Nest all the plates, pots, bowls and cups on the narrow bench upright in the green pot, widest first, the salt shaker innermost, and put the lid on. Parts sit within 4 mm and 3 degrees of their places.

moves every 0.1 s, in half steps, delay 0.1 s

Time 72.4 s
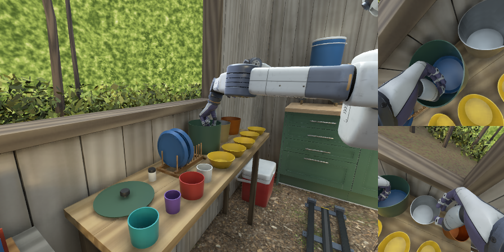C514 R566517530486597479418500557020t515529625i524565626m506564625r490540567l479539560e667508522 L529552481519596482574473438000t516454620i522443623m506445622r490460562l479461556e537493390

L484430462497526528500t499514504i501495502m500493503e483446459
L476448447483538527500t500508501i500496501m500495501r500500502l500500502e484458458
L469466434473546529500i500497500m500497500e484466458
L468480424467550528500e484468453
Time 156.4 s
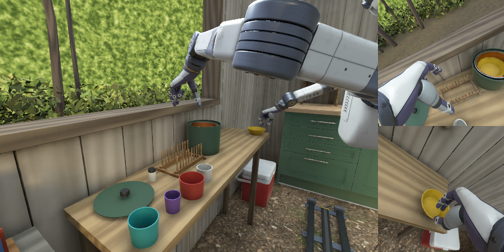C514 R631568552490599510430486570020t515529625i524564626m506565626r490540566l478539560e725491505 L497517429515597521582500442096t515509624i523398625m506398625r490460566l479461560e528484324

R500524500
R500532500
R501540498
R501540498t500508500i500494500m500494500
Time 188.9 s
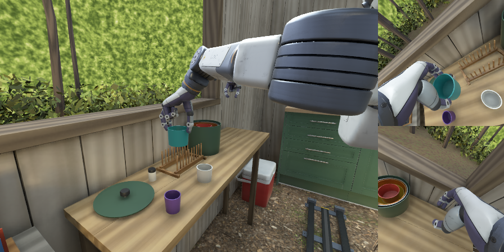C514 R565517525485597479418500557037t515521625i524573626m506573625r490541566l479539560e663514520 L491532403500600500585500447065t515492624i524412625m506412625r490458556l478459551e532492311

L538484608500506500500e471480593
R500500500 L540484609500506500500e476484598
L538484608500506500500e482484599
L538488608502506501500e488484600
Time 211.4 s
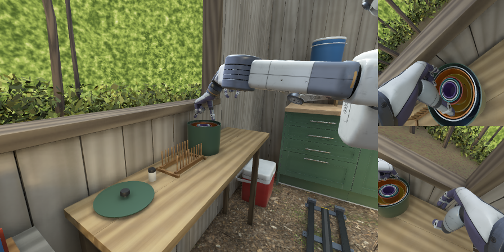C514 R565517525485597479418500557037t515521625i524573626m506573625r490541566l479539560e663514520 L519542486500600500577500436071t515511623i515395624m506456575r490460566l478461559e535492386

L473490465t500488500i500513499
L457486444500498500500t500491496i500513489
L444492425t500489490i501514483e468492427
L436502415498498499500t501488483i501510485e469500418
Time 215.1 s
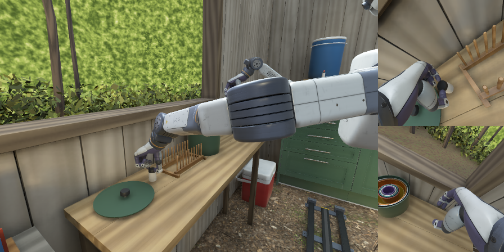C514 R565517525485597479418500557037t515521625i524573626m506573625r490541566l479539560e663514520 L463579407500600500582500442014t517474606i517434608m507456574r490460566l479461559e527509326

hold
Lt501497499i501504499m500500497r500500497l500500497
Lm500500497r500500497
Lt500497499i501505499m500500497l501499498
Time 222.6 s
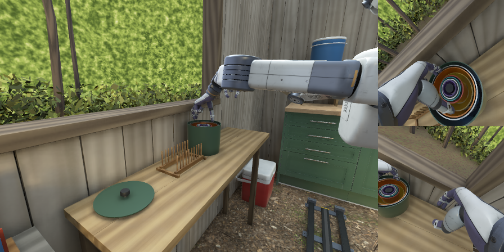C514 R565517526485597479418500557037t515521625i524573626m506573625r490541566l479539560e663514520 L518543484500600500577500436082t515501625i524404626m506404625r491459565l479461559e534492383

L454488433500498500500t500488500i500512500m500512500e472486433
L442494417500496500500t500486500i500513500m500512500
L438506411500494500500t500488500i500511500m500512500
L437518410t500499500i501500500m500501500
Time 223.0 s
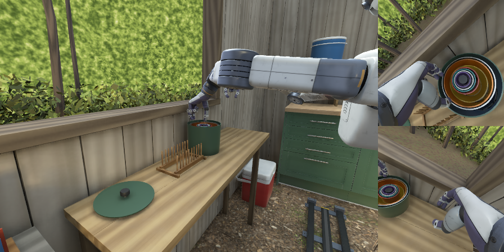C514 R565517525485597479418499557037t515521625i524573626m506573625r490541566l479539560e663514520 L507542467500600500578500438047t515483625i524421625m506422625r491459565l479461559e528491368

L437526410500496500500t500495500i500502500m500502500r499500499l500500499e479510415
L437530410500496500500t500502500i500501500r500500501l500501500
L437532410500496500500t500497500i499504500m500504500r500500499l500500499
L437534410498496499500t500499500i500501500m501500500r500500501l500500501
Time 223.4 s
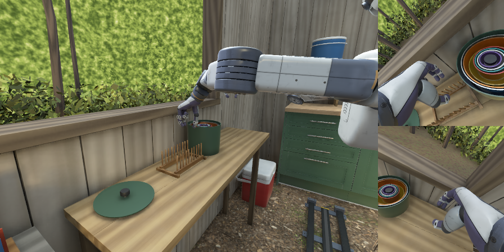C514 R565517525485597479418500557037t515521625i524573626m506573625r490541566l479539560e663515520 L496546451500600500580501440045t515482625i524422625m506423625r490460566l479461559e525494351

L437532410500496500500t500494499i500502500m500501500r500500499l500499500e497512424
L437532410500496500500t500499500i500501500r500500501l500500501
L437532410500496500500t500496500i500503500m500503500r500500499l500500499
L437532410500494500500t500502500i500502500m500501500r500500501l501500500
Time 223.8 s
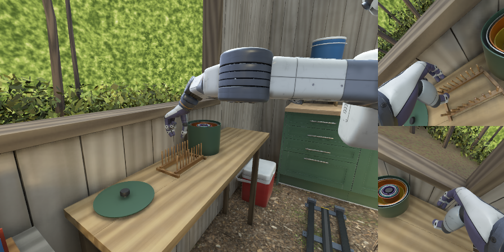C514 R565517525485597479418500557037t515521625i524573626m506573625r490541566l479539560e663514520 L483553433500600500581500442040t515479624i524424625m506425625r490460565l478461559e525497336

L437530410
L437532410500496500500l500500501e509512444
L437532410500496500500e509510453
L436532407500494500500e510510455
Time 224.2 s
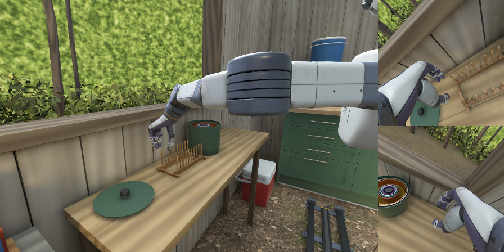C514 R565517525485597479418500557037t515521625i524573626m506573625r490541566l479539560e663514520 L469560412500600500583500445040t515480624i524426625m506425625r490460566l479461560e527500325

L438532408e509510462
L438532411500496500500
L437532410500496500500
L439532414500496500500
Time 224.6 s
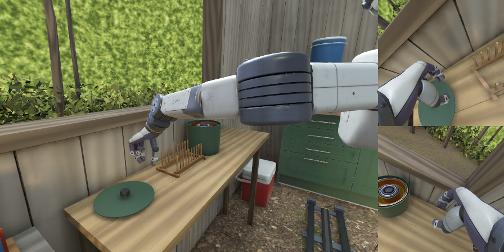C514 R565517525485597479418500557037t515521625i524573626m506573625r490541566l479539560e663514520 L457567393500600500585500447040t515481624i524426625m506425625r490460566l478461560e529503317

L443528420500496500500
L456522438
L469516456499498502500
L484508478
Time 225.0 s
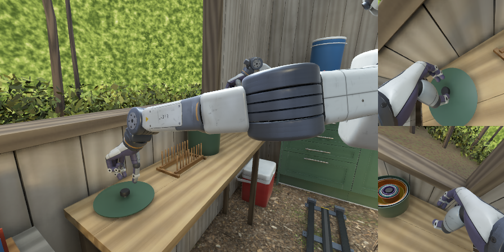C514 R565517525485597479418500557037t515521625i524573626m506573625r490541566l479539560e663514520 L448571380500600500586500449040t515481624i524426625m506425625r490460566l478461560e530506315

hold
hold
hold
L500508500500498500500
L500518500
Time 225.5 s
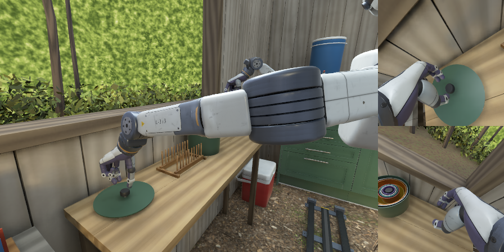C514 R565517525485597479418500557037t515521625i524573626m506573625r490541566l479539560e663514520 L447573379500600500586500450040t515481624i524426625m506425625r490460566l478461560e530506315

L502536501
L504546502t500495500i500505500m500505500e496510512
L504542502
L501526503i500505500m500505500
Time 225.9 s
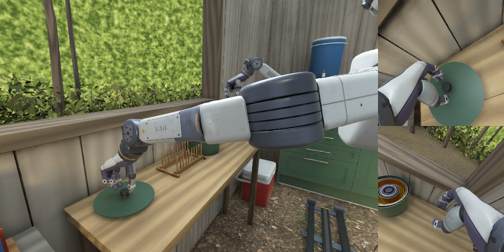C514 R565517525485597479418500557037t515521625i524573626m506573625r490541566l479539560e663514520 L447580379500600500587500450033t515477624i524429626m506429625r490460566l478461560e530508317

L500512500t500497500i500505500m500505500
L500504500t500497500i500505500m500504500
Lt500497500i500506500m500505500
Lt500501500i500500499m500505500
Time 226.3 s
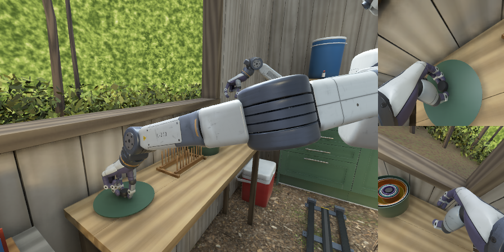C514 R565517525485597479418500557037t515521625i524573626m506573625r490541566l479539560e663514520 L447582379500600500587500450026t515475624i524433626m506434625r490460566l478461560e530509317

Li500499499m500502500
L500494500t500492499i499505499m500501499r500500499l501500499
L500486500t501486497i499508499m500503498r500500497l501500497
L505464507t500491498i500506499m500502499
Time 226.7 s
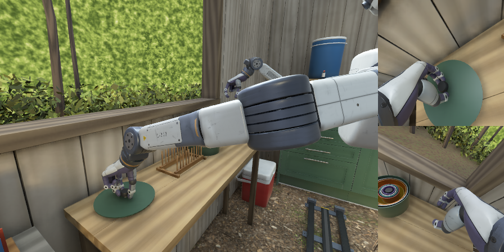C514 R565517525485597479418500557037t515521625i524573626m506573625r490541566l479539560e663514520 L447581379500600500587500450024t515474624i524435626m506435625r490460565l479461559e530509317

L517440523t501491498i499506499m500504499r500500497l501500497
L530422543500502500500t501489497i499507498m500505498r500500497
L542418558500504500500t502487497i499508498l500500498
L549420566500504500500t502486496i499509497m500506497r500500497l500500498
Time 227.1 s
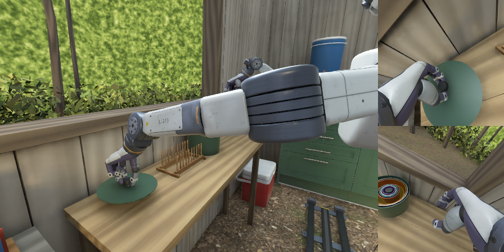C514 R565517525485597479418500557037t515521625i524573626m506573625r490541566l479539560e663514520 L451569385500600500586501449024t515474624i524435626m506436625r490460562l479461556e530503315

L551424570499504497500t502484496l500500498e493468512
L552426573499504497500t503483495i498509497m499507497r500500497l500499498e495466518
L554430574500506500500m499506498l500499498e491472525
L557438577500506500500r499499498l500499498e491474529
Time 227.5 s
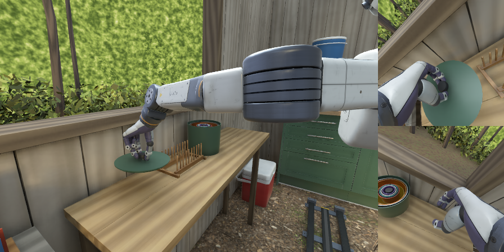C514 R565517525485597479418500557037t515521625i524573626m506573625r490541566l479539560e663514520 L463552401500600500584500446023t515473624i524435625m506436625r491460558l479460553e529497318

L557448580500504500500e491474538
L560456584500504500500
L562464585500506500500t502484496i499511497r500499499l500499499
L563468590
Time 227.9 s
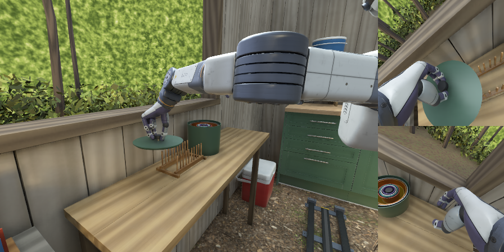C514 R564517525485597479418500557037t515521625i524573626m506573625r490541566l479539560e662515520 L475543418500600500583500443023t515473624i524435625m506436625r490459557l478459551e527493327

L565478591501504498500
L567482592501504498500r500498499e492482571
L567484592500506500500
L569486593500506500500
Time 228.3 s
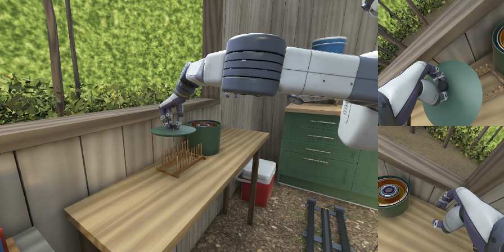C514 R564517525485597479418500557037t515521625i524573626m506573625r490541566l479539560e663514520 L486539435500600500581500441022t515473624i525435625m506436625r490457556l478458551e525490340

L569490593500506500500
L568492594500504500500e507488585
L566496594500504500500e512490585
L567496592500504500500e516492585
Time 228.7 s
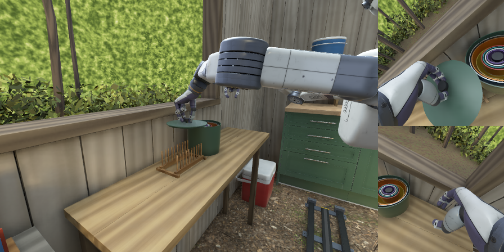C514 R565517525485597479418500557037t515521625i524573626m506573625r490541566l479539560e663514520 L500537454500600500579500439022t515473624i525435625m506436625r490457556l478458551e526488357

L565496586500504500500e520494583
L554498574500504500500e520496569
L537500551e516500551
L519500528e510500528
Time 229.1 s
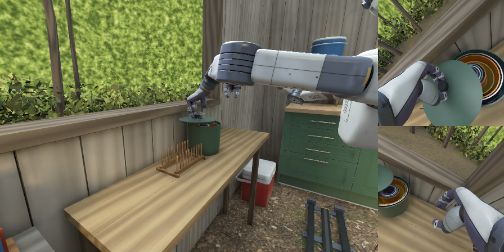C514 R565517526485597479418500557037t515521625i524573626m506573625r490541566l479539560e663514520 L512537472500600500577500436022t515473624i525435625m506436625r490457556l478458551e529487372

L508498511
L502498501
hold
hold
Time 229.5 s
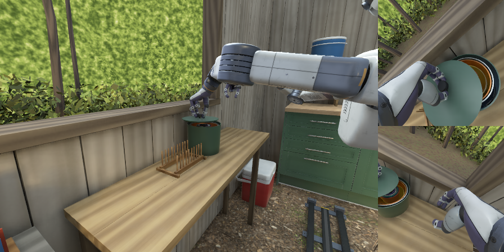C514 R565517525485597479418500557037t515521625i524573626m506573625r490541566l479539560e663514520 L513537473500600500577500436022t515473624i525435625m506436625r490457556l478458551e530487373

L503502506
L509504516t503484496i497512497
L517508532
L522512543
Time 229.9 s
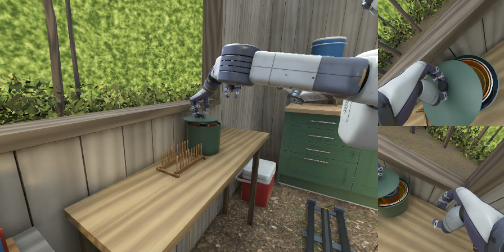C514 R564517525485597479418500557037t515521625i524573626m506573625r490541566l479539560e663514520 L515538476500600500577500436023t515473624i524435626m506437625r490457556l478458551e531488376

L525516547
L522518543
L516520529m501504499
L508522515
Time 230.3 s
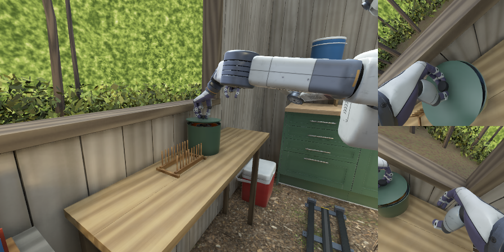C514 R565517526485597479418500557037t515521625i524573626m506573625r490541566l479539560e663514520 L519541484501600500577499436023t516473624i524435626m506437625r490457556l478458551e535491385

L502520505
L500518500
L500512500
L500506500
